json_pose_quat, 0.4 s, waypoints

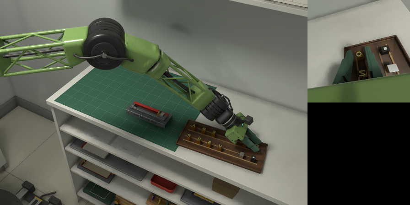R 1257 -301 23, 64 -52 -57, -63 -77 0, 31. Base. Camera 664 -961 924, 20 73 -65, 97 -25 1
{"arm": {"position": [1.257, -0.301, 0.023], "rotation": [0.156, 0.834, -0.298, 0.438], "gripper": 0.031}, "base": [0.000, 0.000, 0.000]}

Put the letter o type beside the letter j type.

{"arm": {"position": [1.257, -0.301, 0.024], "gripper": 0.000}}
